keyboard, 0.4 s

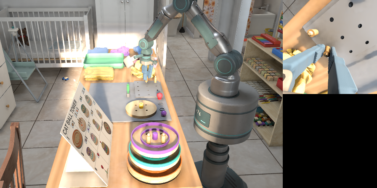R 37 770 1673, 0 100 1, -74 0 -67, 16. Base. Camera 823, 0 47 88, 100 -1 0

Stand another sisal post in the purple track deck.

> a1 r41 s62 x5
